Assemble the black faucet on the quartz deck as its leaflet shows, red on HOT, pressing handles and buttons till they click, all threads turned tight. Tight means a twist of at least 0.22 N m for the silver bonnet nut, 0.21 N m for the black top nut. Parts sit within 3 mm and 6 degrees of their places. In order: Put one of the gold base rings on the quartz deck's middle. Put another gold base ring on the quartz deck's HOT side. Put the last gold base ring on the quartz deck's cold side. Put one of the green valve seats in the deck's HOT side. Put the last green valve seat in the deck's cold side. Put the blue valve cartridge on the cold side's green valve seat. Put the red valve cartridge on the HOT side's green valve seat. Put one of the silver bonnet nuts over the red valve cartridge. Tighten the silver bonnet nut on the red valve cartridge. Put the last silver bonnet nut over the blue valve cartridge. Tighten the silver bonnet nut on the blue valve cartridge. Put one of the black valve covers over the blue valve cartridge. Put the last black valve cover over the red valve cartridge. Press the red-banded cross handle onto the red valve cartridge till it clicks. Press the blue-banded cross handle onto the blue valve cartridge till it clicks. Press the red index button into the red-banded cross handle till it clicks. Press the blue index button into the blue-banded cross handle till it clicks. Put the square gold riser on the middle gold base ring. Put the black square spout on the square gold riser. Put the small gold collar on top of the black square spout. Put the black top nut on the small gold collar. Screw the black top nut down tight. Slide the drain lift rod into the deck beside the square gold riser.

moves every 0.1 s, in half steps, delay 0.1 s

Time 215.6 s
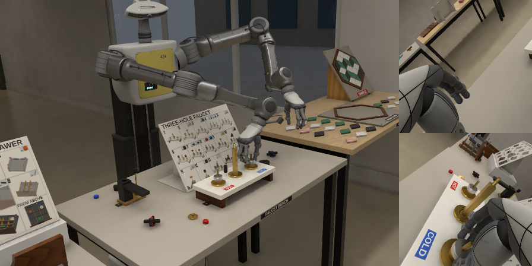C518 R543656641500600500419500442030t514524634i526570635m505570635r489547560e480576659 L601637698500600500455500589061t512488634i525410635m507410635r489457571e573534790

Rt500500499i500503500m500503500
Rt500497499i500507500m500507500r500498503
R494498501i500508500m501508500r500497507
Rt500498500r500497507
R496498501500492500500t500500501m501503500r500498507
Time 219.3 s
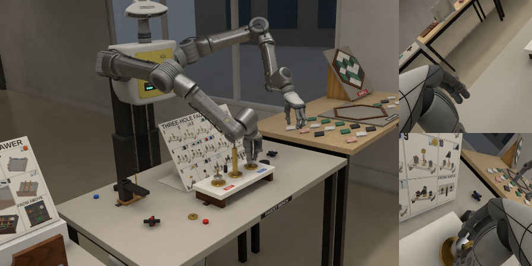C518 R544656642500600500540500592031t514524634i526572635m506571635r489543571e463562631 L601637698500600500455500589061t512488634i525410635m507410635r489457571e573534791

Rt500501500i500495500
Rt500503499i499498499m500499499
Rt502517496i498492497m499492497r500500498
Rt503527493i498488496m499487495r500500497
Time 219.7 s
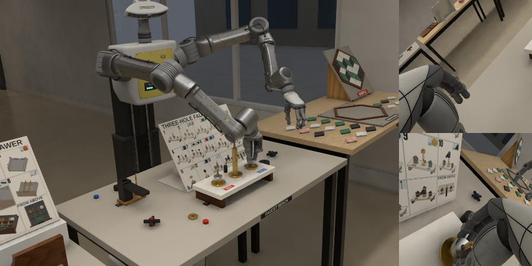C518 R544656643500600500540500592029t514524634i526570636m507570635r489543571e464562631 L601637698500600500455500589061t512488634i525410635m507410635r489457571e573534791

R496498499500518500500t503529491i498485495m499486494r500500497e484508486
R496498501500558500500t503530490i498484495m500486494r500500497e459490458
R496498501500586500500t503532489i497483494m500485494r500500497
R496496501500596498500t503536487i496481493m500483493r500500497
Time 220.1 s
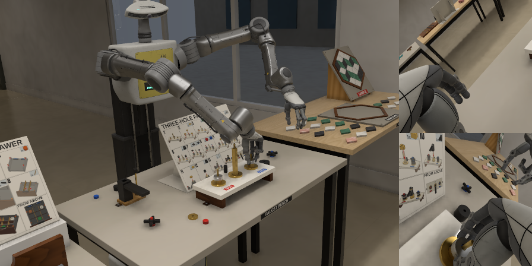C518 R544656642500600500564501577025t515527634i527569635m507568635r489543567e459560626 L601637698500600500455500589061t512488634i525410635m507410635r489457571e573534791

R496496501500598498500t504539484i496479492m499481491r500500497
R498496500502598498500t504540483m498480491r500501497
R498496502500598498500t504540483r500501497
R498496500500600500500t504541483m499481491r500501497
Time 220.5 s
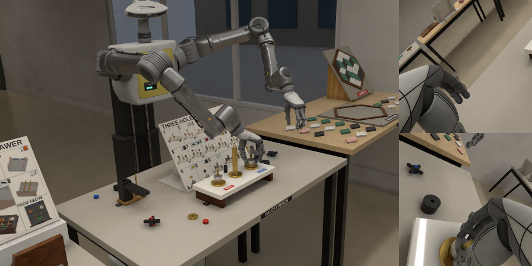C518 R544656642500600501599500514025t515527634i527568635m506568635r489544564e454550622 L601637698500600500455500589061t512488634i525410635m507410635r489457571e573534791

R498496500500598500500t504541483r500501498e536482535
R498496500498598500500t504541483e528518524
R496496501496598501500t504541482r500502499
R496496501496598503500t504542482
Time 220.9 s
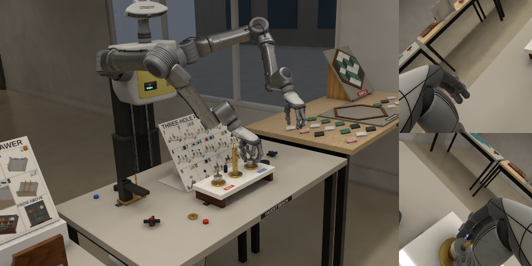C518 R544656641500600501582500443025t515526634i527568635m507567635r489545561e459547627 L601637698500600500455500589061t512488634i525410635m507410635r489457571e573534791

R496496503498598502500t504541482
R498496502498600500500t504541482e547546551
R498496502498600500500t504541483
R496496501498598500500t504542483
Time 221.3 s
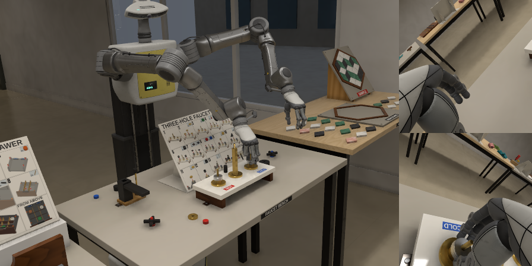C518 R544656641500600501521501402025t515526634i527568635m508567635r489547560e468553636 L601637698500600500455500589061t512488634i525410635m507410635r489457571e573534791

R498496500498598500500t504541483
R498496502498598502500t504542482
R498496502498598500500t504542483
R500496502498594500500t504541483e530586584
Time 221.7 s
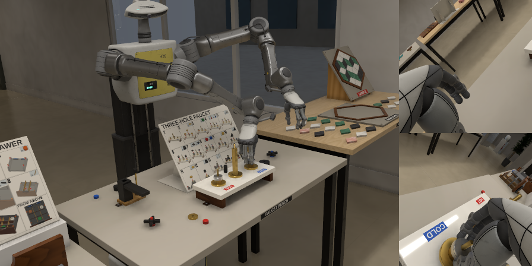C518 R543656642500600500450500413025t515527634i527568635m508568635r489547560e476564648 L601637698500600500455500589061t512488634i525410635m507410635r489457571e573534790

R500496500500580500500t504541483
R496498499500546500500t504540483
Rt504540483
Rt504540483
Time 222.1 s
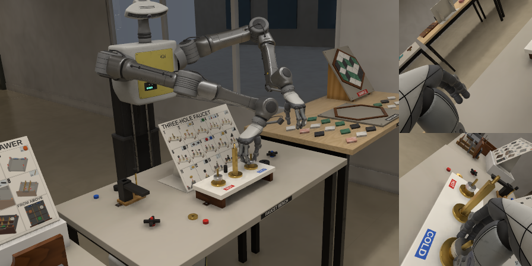C518 R543656642500600500416500445025t515527634i527568635m508568635r489547560e481576661 L601637698500600500455500589061t512488634i525410635m507410635r489457571e573534790

Rt504540483
Rt502528491i497486495m499487494
Rt500507499i499497499m500497499
Rt500499500i500501500m500501500
hold
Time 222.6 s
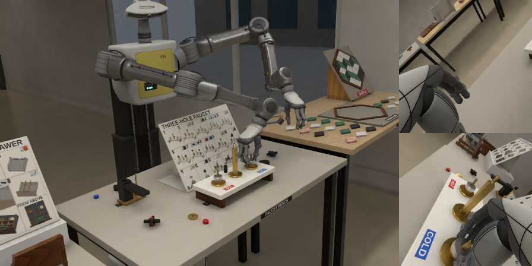C518 R543656642500600500417500445026t515527634i527569635m507569635r489547560e481577661 L601637698500600500455500589061t512488634i525410635m507410635r489457571e573534790

Ri500501500
Rt500500499m500500499
Rt500497500i500504500m500503500
Rt499495500i500507500m500508500r500498504
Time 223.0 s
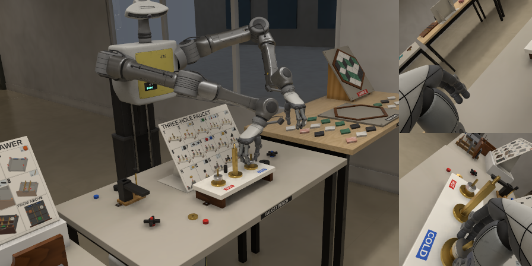C518 R543656641500600500417500445030t514524634i527571636m507571635r489547560e481577661 L601637698500600500455500589061t512488634i525410635m507410635r489457571e573534790

Ri499508500m500510500r500499506
Rt500499500m499506500r500499506
Rt500501500m499501500r500499506
Rt500502500r500498505
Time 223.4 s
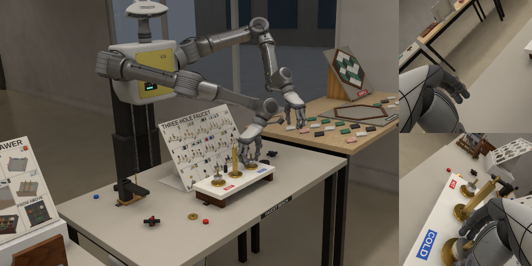C518 R544656641500600500417500445043t514520634i526579636m507581635r489545567e481577662 L601637698500600500455500589061t512488634i525410635m507410635r489457571e573534790

R494496501500490500500m500499500
R496496501500456500500
R496498501500426500500r500500501
R494498499500410500500
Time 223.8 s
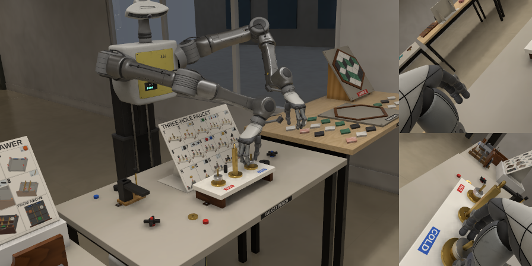C518 R544656641500600500431499428041t514522634i526579636m507579636r489543571e480574657 L601637698500600500455500589061t512488634i525410635m507410635r489457571e573534790

R496498499502402500500
R496498501502402500500
R498498502502400500500e457464436
R498498500502400500500
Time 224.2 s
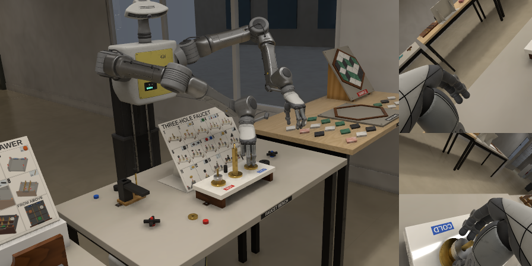C518 R544656641499600499497499400041t514522634i526579636m507579636r489543571e471566640 L601637698500600500455500589061t512488634i525410635m507410635r489457571e573534790

R498498500502400498500e452470441
R498498500502400498500
R498496500502400500500e449482448
R498498500504400499500e450484453
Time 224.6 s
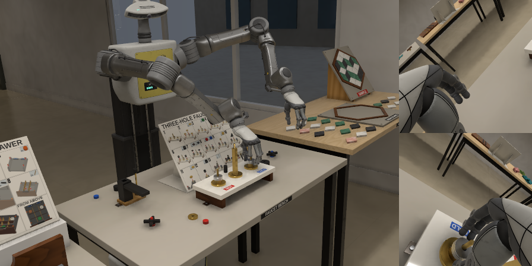C518 R544656642499600499567500425041t514522634i526579636m507579636r489543571e460559627 L601637698500600500455500589061t512488634i525410635m507410635r489457571e573534790

R500498500504400497500
R500496500504400497500e470484477
R498498500504400499500
R500496498502400500500
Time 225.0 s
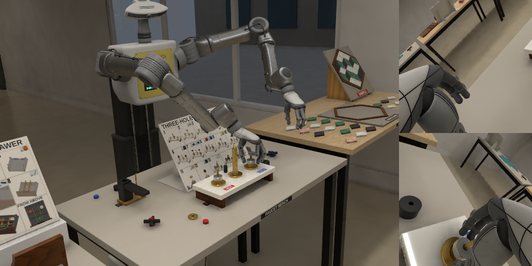C518 R544656642499600499600501492041t514522634i526579636m507579636r489543571e452554620 L601637698500600500455500589061t512488634i525410635m507410635r489457571e573534791

R500496498502400498500
R500494498504400497500e554496546
R500494500504400499500e552534544
R500494502502398500500e543578538 Le503504491
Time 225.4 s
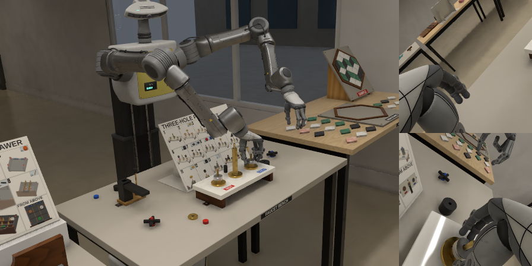C518 R544656643501600500578500563041t514522634i526579636m507579636r489543571e458549625 L601637698500600500455500589061t512488634i525410635m507410635r489457571e573534791

R496496501500404502500e537610539
R493498497500438502500
R495498497500478502500
hold
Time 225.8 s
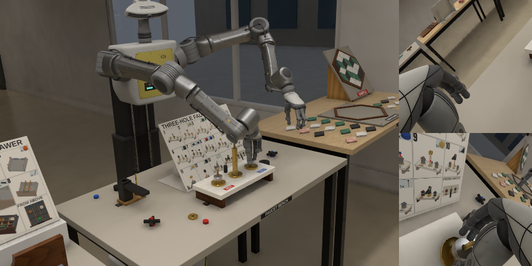C518 R544656642501600500532500595041t514522634i526579636m507579636r489543571e464563631 L601637698500600500455500589061t512488634i525410635m507410635r489457571e573535791

hold
hold
hold
hold
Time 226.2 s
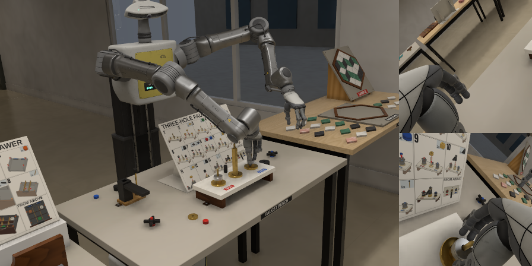C518 R544656642500600500532500595041t514522634i526579636m507579636r489543571e465564632 L601637698500600500455500589061t512488634i525410635m507410635r489457571e573535791

R498498500
hold
hold
hold
Rt500503500i500496500m500496500
